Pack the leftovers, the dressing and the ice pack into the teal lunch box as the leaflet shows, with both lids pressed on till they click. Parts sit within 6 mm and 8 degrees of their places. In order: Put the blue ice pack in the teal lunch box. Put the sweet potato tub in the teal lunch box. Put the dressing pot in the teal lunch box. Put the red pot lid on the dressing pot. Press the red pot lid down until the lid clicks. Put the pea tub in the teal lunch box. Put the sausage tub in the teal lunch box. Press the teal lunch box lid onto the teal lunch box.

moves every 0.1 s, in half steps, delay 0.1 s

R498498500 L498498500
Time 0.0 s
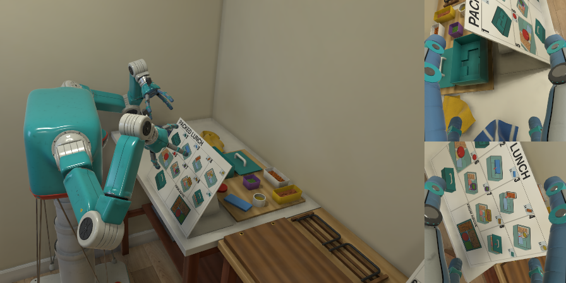C527 R476642509534563570589504454126t500427623i572500623m500572623r428500623e442666433 L457653616555566449447481417126t500573623i573500623m500427623r427500623e410678678

R498494500 L498494500
R498486500e506494504 L498486500e496484506
R498474498e508486508 L498474500e492468512
R498464498e508476508 L498464498e490456512
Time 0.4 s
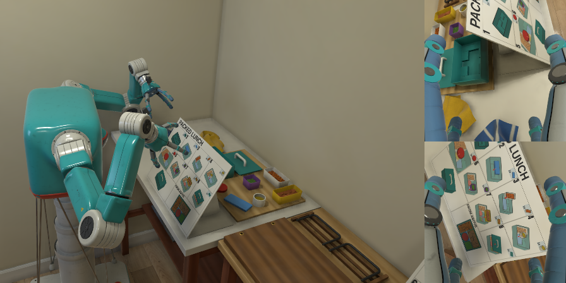C527 R476640509533563570589504454126t500427623i572500623m500572623r428500623e443666433 L457651616555566449447481417126t500573623i573500623m500427623r427500623e410677679

R498456500e506466506 L498456498e492450510
R498446500e508454504 L498446500e494444508
R498446500e506452504 L498446500e496444508
R498456500e502462502 L500456500e494452506
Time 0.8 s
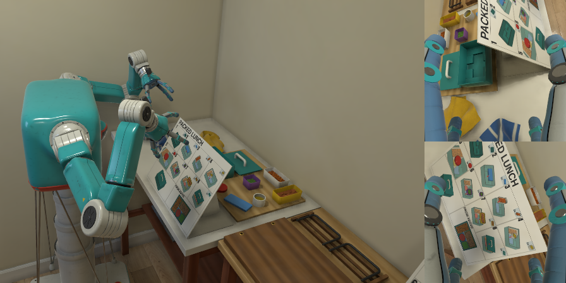C527 R476630509533563570589504454126t500427623i572500623m500572623r428500623e445658434 L457641616555566449447481417126t500573623i573500623m500427623r427500623e409665681

R500456500e502462502 L500456500e494454506
R498458500e502464504 L498458502e492456506
R494452502e502462504 L494454504e494452506
R494454504e502462502 L494456508e492452508
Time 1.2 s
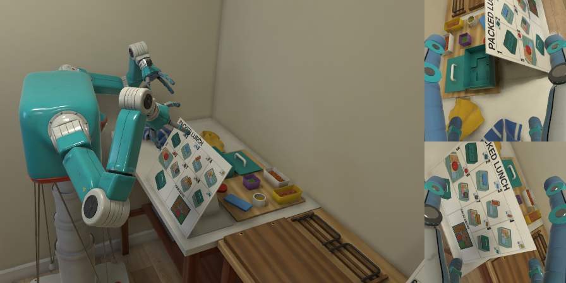C527 R476622508533563570589504454126t500427623i572500623m500572623r428500623e445649435 L458633614554566449447480418126t500573623i573500623m500427623r427500623e408655682

R492508506e498512500 L492510506500500500500e500514498
L492508506498500500500e500514500
L494500506e500506500
hold
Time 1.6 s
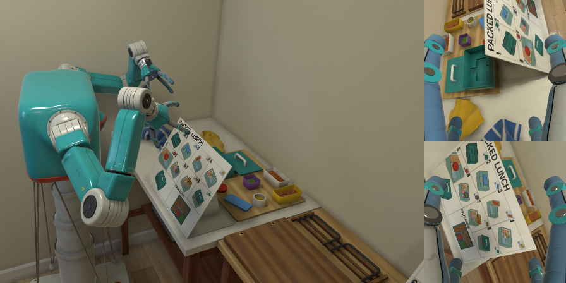C527 R476622508533563570589504454126t500427623i572500623m500572623r428500623e445649435 L457633614555566449446481418126t500573623i573500623m500427623r427500623e408654682

hold
L498498506
Le506512488
Le510518482
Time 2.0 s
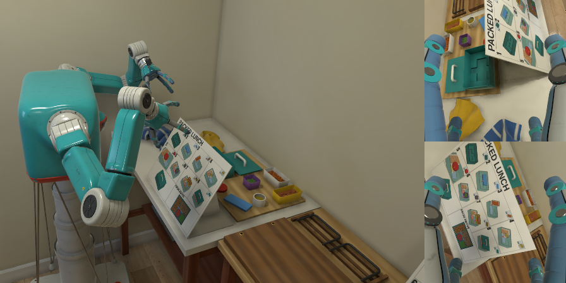C527 R476622508533563570589504454126t500427623i572500623m500572623r428500623e445648435 L457633614555566449447481418126t500573623i573500623m500427623r427500623e408654682

hold
hold
hold
hold
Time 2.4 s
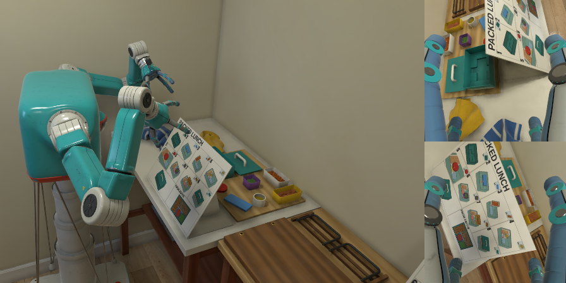C527 R476622509533563570589504454126t500427623i572500623m500572623r428500623e445648435 L457633615555566449446480418126t500573623i573500623m500427623r427500623e409656679

hold
B500500497
B500500487
B500500469
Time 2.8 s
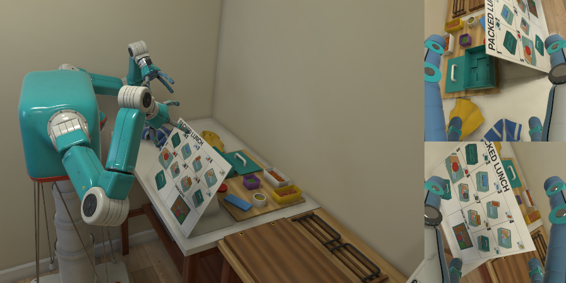C527 R476622509534563570589504454126t500427623i572500623m500572623r428500623e445648435 L458633615554566448446480418126t500573623i573500623m500427623r427500623e409656679

R496496496 B500499452
L500498496 B500498441
R500498498 L502498498 B500497435
B500495435
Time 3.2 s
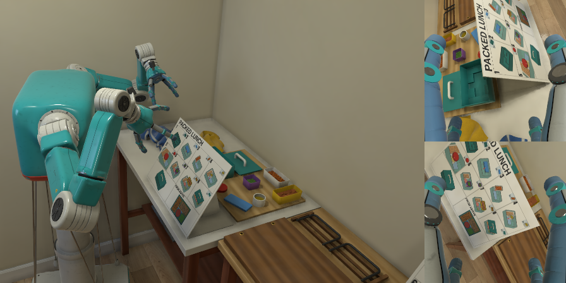C527 R464622493545563563580504440126t500427623i572500623m500572623r428500623e422648426 L465633600545566440433480428126t500573623i573500623m500427623r427500623e428656672

B501493441
B500491453
B500490470
B500489484
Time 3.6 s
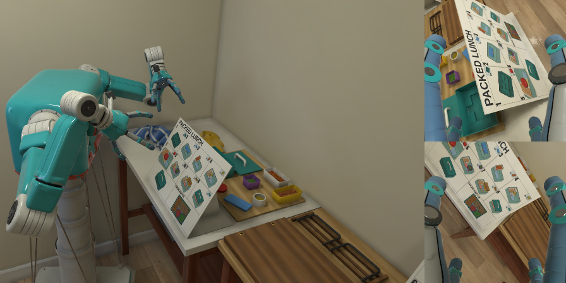C527 R455622482553563557571504430126t500427623i572500623m500572623r428500623e405648421 L469633589537566435425480437126t500573623i573500623m500427623r427500623e441656665

R499496503 L497498503
hold
hold
hold
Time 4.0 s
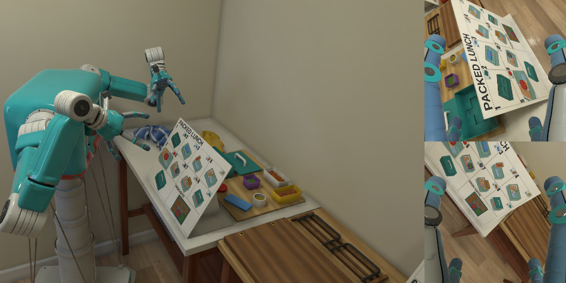C527 R453622481554563556570504429126t500427623i572500623m500572623r428500623e401648421 L468633588536566434424480439126t500573623i573500623m500427623r427500623e442656664

hold
L496496499
hold
hold
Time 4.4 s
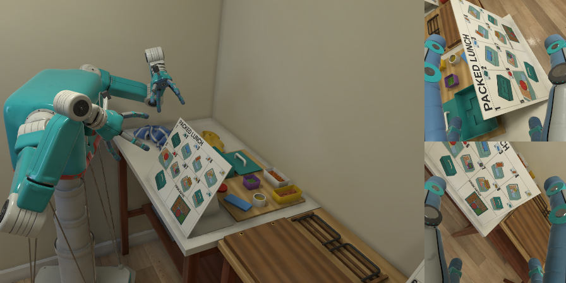C527 R453622481554563556570504429126t500427623i572500623m500572623r428500623e401648421 L468633588536566434423480439126t500573623i573500623m500427623r427500623e443656664

B500500500
R498490501e503496501 L498490501e498488507
R494476500e508486504 L494476500e496470514
R498464501e510472503 L498464501e495454516
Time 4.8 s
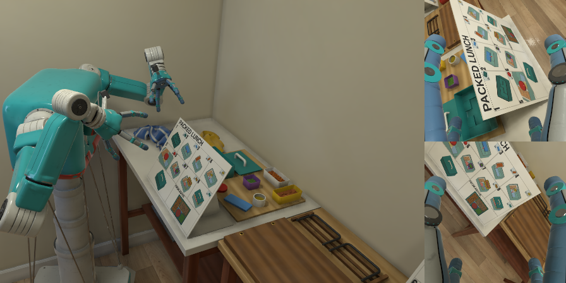C527 R452620481554563556570504428126t500427623i572500623m500572623r428500623e400648421 L467631587536566434423480439126t500573623i573500623m500427623r427500623e442655664

R503454501e510460503 L503454501e496446514
R500442500e509450501 L498444501e499438511
R497446499e507454502 L496446499e498444511
R498456501e503462503 L498456501e495452510
